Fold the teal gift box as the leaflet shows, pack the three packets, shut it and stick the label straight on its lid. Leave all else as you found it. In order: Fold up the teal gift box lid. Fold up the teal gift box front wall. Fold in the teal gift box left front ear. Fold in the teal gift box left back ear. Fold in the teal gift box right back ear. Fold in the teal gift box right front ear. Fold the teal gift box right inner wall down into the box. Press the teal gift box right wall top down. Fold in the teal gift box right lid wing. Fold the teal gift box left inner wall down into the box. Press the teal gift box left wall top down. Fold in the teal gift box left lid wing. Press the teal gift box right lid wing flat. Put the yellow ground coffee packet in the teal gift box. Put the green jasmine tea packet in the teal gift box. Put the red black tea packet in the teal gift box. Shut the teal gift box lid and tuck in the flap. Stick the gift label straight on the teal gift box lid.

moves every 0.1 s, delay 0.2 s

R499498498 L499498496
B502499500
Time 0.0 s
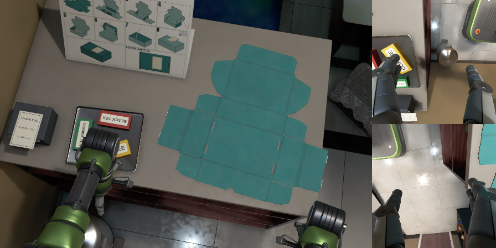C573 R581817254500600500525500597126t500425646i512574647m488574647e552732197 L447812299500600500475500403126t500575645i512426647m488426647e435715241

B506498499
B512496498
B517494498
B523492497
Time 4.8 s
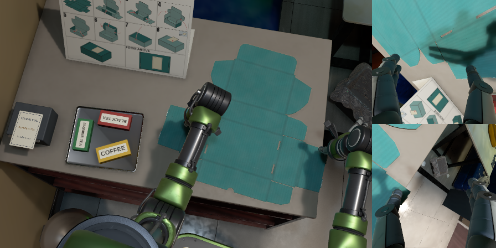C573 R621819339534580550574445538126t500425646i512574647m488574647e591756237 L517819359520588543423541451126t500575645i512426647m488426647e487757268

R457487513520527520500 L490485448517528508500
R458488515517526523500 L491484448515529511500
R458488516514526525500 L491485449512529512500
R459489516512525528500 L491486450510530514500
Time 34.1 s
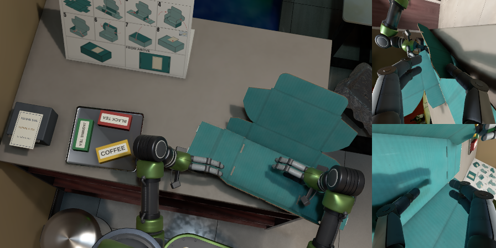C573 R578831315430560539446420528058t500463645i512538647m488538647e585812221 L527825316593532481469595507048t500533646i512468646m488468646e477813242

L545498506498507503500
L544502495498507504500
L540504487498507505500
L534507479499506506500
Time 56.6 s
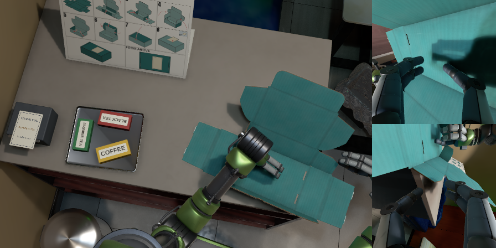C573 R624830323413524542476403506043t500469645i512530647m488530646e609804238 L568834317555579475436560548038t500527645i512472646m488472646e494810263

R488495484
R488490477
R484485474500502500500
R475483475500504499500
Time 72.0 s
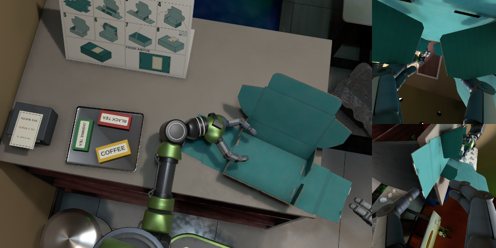C573 R632829285435539565463409517059t500461646i512538647m488538646e588813212 L550821332589522459540507591070t500545645i512459646m488457647e479813254

R499500501 L502505495
R498500502 L502504496t500494499i500503500m500506499
R497500504500501500500 L502504496501499500500t500504502i500496502m500498501
R497501505 L502504496t500510504i500492503m500494502
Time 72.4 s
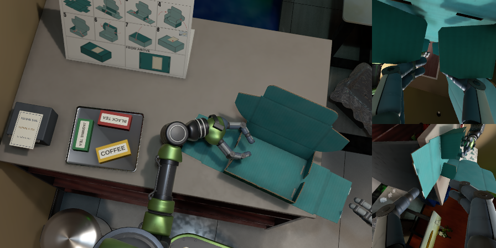C573 R632829286435539565463409517059t500461646i512537647m488538646e588813212 L551822331589523460539507592023t500518641i512480644m488477644e478813252

R496501506500502500500 L502505495500498500500t500513504i500489502m500491502
R496501506 L501505495t500509503i500492502m500495502
R497501505 L501506495t500506502i500492501m500498501
R497501504500501500500 L501507495500499499500t500504501i500492501
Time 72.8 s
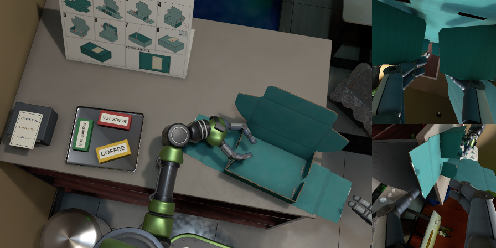C573 R631830287436539566463409517059t500461646i512537647m488538646e588813212 L552822331589523461538507592032t500525644i512478645m488474646e478813251

Li500492501
Lt500501500i500492501
R499499500 L498507497i500492501
Li500492501
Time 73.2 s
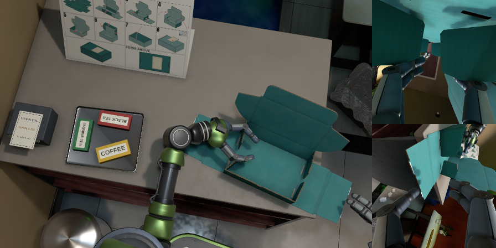C573 R631830289436538567463409518059t500461646i512538647m488538646e587813212 L553823330590524463537507593041t500531646i512475646m488472647e478813250

Lt500499500i500492501
Li500492500
Lt500499500i500492500
Lt500499500
Li500492500
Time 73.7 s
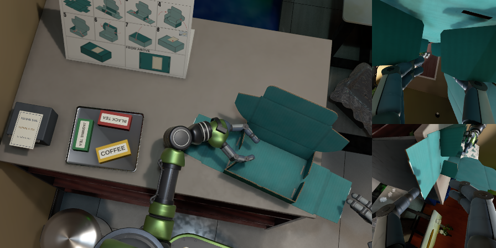C573 R631830289437538567463409518059t500461646i512538647m488538646e587813212 L553823330590524463536507593042t500531646i512473647m488472647e478813250

R498499500
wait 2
R496507501 Lt500499499
R493516503
R488520505
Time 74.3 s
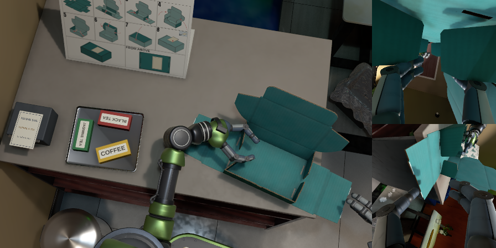C573 R630830289437538567463409518059t500461646i512538647m488538646e587813212 L553823330590524463536508593041t500530646i512472647m488472647e478813250

R484518507
R481509508 Lt500501500
R479499509
R483487507
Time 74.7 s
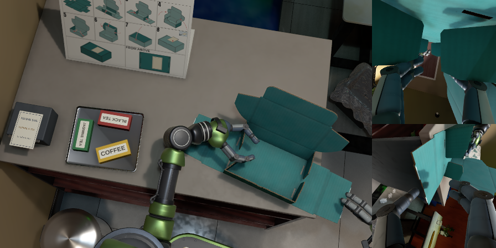C573 R627837291436538567463409518059t500461646i512538647m488538646e584813210 L553823330590524463536508593040t500528645i512471647m488472647e478813250

R489475505 L497507497501500499500t500501501
R493466503
R493459503 Lt500501501
R490456504501500501500 Li500496500
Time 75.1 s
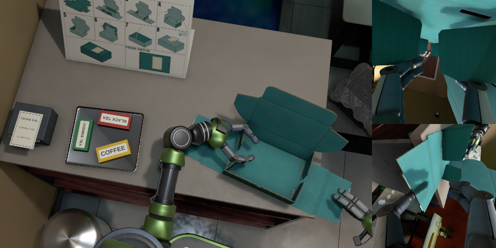C573 R622832293437539567463409518060t500461646i512538647m488538646e583813209 L553823330590524463536507593042t500529645i512469647m488472647e478813250

R485454506502500502500 Li500497500
R480456507504501505500t500506499i500496499m500496500
R477459509506502508500t500513498i500490499m500491499 Li500498500
R474465511507501511500t500520496i500485498m500485498 Li500499500
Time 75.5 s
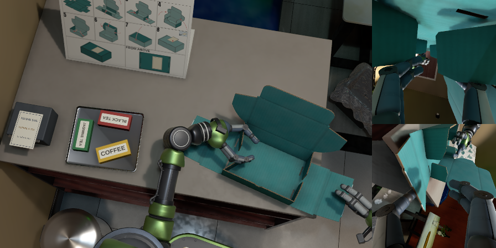C573 R619819294437538568464408517061t500460646i512538647m488538646e584813211 L553823330590524463536507593043t500530646i512469647m488472647e478813250

R473471512507499515500t500519496i500487498m500486498 Lt500497500i500502500m500502500
R472480513509498519500t500507498i500495499m500495499 L498506498499501498500t500494498i500503499m500503499
R473490513510498524500t500495503i500503502m500503502 L498507498497501497500t500486496i500509498m500510498
R475506512512499527500t500491504i500504502m500504502 L498508498495500498500t500479493i500515496m500516496
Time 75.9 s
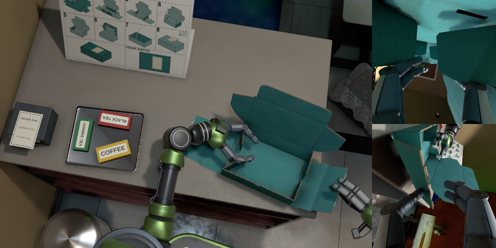C573 R611807298434526571475404511032t500476643i512525645m488526645e584813211 L553823330590524463536507593042t500530646i512470647m488472647e478813250

R478521510513499527500t500496504i500501502m500500502 L498508497494500499500t500478492i500516496m500518495
R482534508510500519500t500503500i500497500m500497500 L498509497492499501500t500484494i500514496m500514496
R486540506t500512497i500491498m500491498 L499509497491499502500t500497500i500507499m500505499
R488539504499501498500t500519493i500485496m500485496 Lt500508504i500499501m500497502
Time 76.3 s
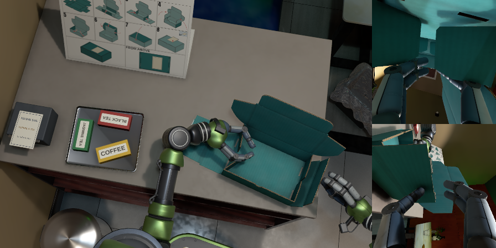C573 R602806302429497571503400499038t500472646i512527646m488527647e581813207 L552823329590523462537509593008t500510640i512484643m488486643e478813250

R490535502495500490500t500517494i500485496m500485496 Lt500513506i500495503m500493503
R493523501494500490500t500492503i500504502m500503502 Lt500513505i500493503m500492503
R497512501t500487505i500510503m500509503 Lt500511504i500493502m500493502
R499504502i500513504 Lt500510503i500494502m500495502
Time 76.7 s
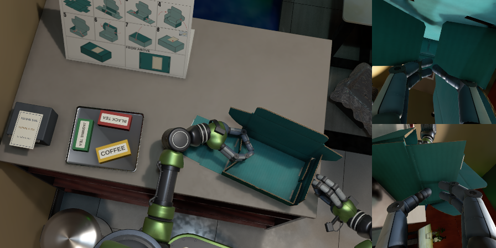C573 R598819303430492571507400496008t500489640i512515644m488514644e577813204 L552823329590523463535513593002t500507640i512488643m488488643e478813249

Ri500510503 Lm500496501
R499500502500500499500i500507502 Lt500508502i500496501m500497501
hold
Ri500502500 Lm500498500
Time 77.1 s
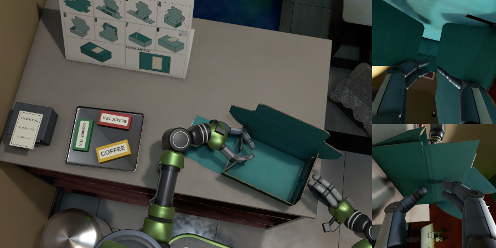C573 R597822303429498571502400499029t500477645i512524647m488522646e577813203 L552823329590523463535513593016t500515644i512482646m488482646e478813249

R497500500498500496500t500496500i500504499m500503500 Lt500505501i500498501
R494499499494500489500 Li500498501
R490499499490500481500t500495500i500506499m500505500
R490500501488500476500
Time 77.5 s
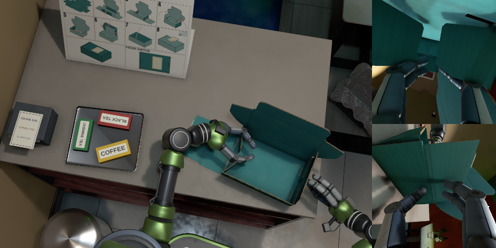C573 R597822303429499571501400499032t500476645i512527647m488523647e576813203 L552823329590524463535512593021t500518645i512480646m488479646e478813249

R490501503487500473500t500496500i500505500m500504500 Lt500504500i500499500m500499501
R491502505487500473500i500503500m500503500
R491504506488500474500i500501500
R492506506489500477500i500498500
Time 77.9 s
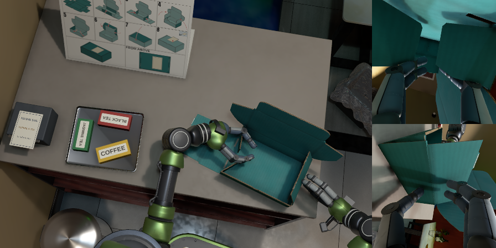C573 R594822303433529569472405513044t500470645i512534646m488528647e576813201 L552823329590524463535512593024t500519645i512479647m488478646e478813249

R493507505491501481500t500502500i500496500m500498500
R494508504492501484500m500498500
R493508505491501481500t500501500i500500501m500499500
R490507506489501474500t500499500i500494500m500502500
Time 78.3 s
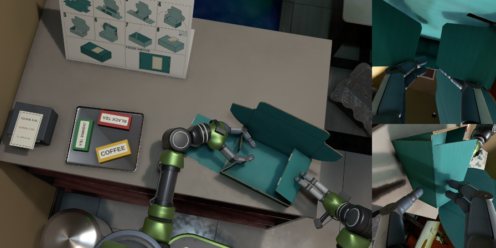C573 R592824304443550565451416523047t500469645i512536646m488530647e578813202 L552823328590524463535512593024t500520645i512479647m488478647e478813249

R487507507487503466500t500498500
R486508507488505460500i500492500
R486511506489505457500t500503500i500498500m500497500
R488513506491505455500t500507499i500497500m500494499
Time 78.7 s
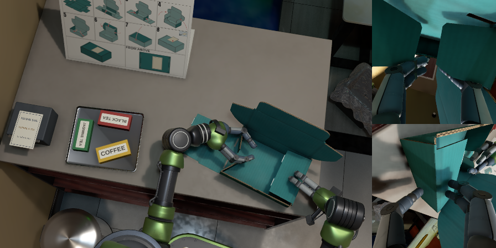C573 R590826305460571558431435532046t500469645i512535647m488530647e580813204 L552823328590524463535512593024t500520645i512479647m488478647e478813249

R491511504494504462500m500495499
R495507503497502476500t500499500i500495500m500501500
Rt500497501i500494500
Ri500494500
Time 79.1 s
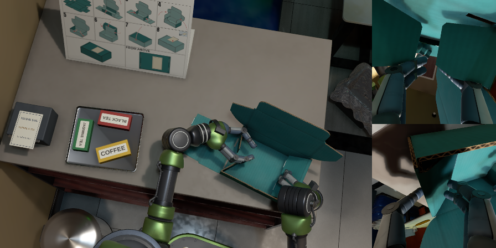C573 R587830306503586551412478542040t500473645i512534647m488526646e581813208 L552823329590524463535512593024t500520645i512479647m488478647e478813249

R500503501499500499500t500498500i500494500
Rt500499500
Rt500501500
Rt500501500
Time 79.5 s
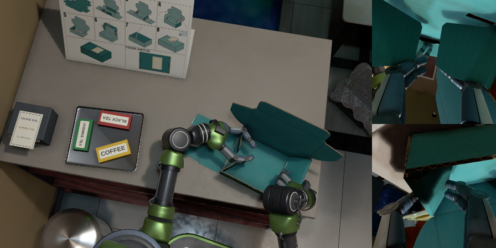C573 R586831306512585551410487542042t500469646i512530647m488529646e581813208 L552823329590524463535512593024t500520645i512479647m488478647e478813249

hold
hold
R498503500499501495500t500502500m500499500
R496505499498501490500t500507498i500495499m500496499
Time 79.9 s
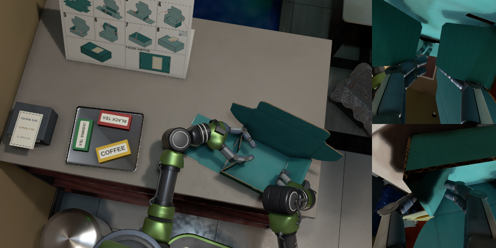C573 R586831306512586550410487542042t500470646i512528647m488529646e581813208 L552823329590524463535512593024t500520645i512479647m488478647e478813249

R496507499497500487500t500514496i500489497m500490498
R498507499496499487500t500522492i500483495m500484495
R500507500496498488500t500522492i500483495m500485496
R500506501496498489500t500521492i500484495m500487496
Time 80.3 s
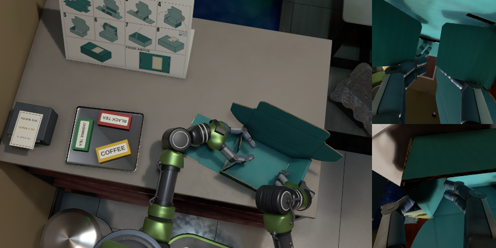C573 R586832306520585549410496543036t500472645i512526646m488525646e581813209 L552823329590524463535512593024t500520645i512479647m488478647e478813249

R501506501495498489500t500516495i500484495m500491498
R502507501495499490500i500483495 Lt500499500i500502499m500503499
R504506500495499490500 Lt500497499i500504499m500505499
R505506499495499491500m500494498 L501509500495501499500t500493499i500506499m500508499
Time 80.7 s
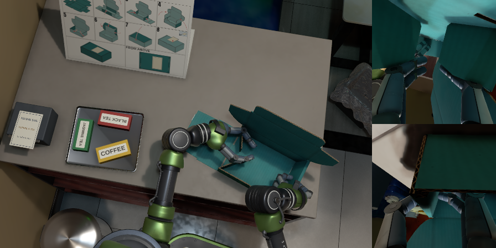C573 R586833305530584546410509542018t500481642i512520644m488514643e581813210 L552824329590523463535512593025t500520645i512479647m488478647e478813249

R507505498495499493500i500483496 L501510500t500489497i500509498m500511498
R508505498496499494500 L501510500496500499500t500489496i500509497m500510497
R509504498t500517493i500482496m500493498 L502510499496500499500t500496498i500504499m500504498
R509504497497500495500 Lt500502501i500500501m500499500
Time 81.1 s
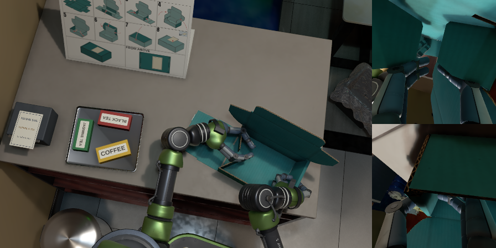C573 R586833305537583543411518541019t500481643i512522645m488514643e580813211 L551824329590523463535512593012t500514644i512484645m488485646e478813250

R509504497 Lt500506503i500496502m500495502
R509503497 Lt500507503i500496502m500495502
R509503497497500496500i500479494m500489496 Lt500506502i500496501m500496501
R509503497 Lt500505501i500496501m500497501
